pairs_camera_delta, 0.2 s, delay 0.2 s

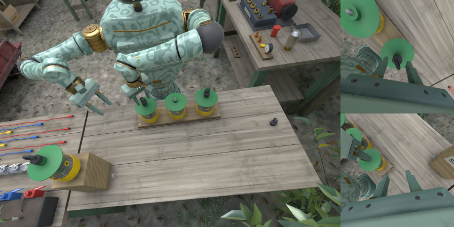R -281 -24 664, 53 58 61, -42 81 -41, 46. L -129 -66 729, 12 50 86, -77 59 -24, 48. Base. Camera 1581, -12 -50 -86

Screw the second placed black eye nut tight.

R: position x=+0 y=+0 z=+0 | L: position x=-1 y=+0 z=-1 rotation rx=-2.8 ry=-11.6 rz=-19.8 grip=-42 | base forward=+0 left=+0 turn_left=+0.0
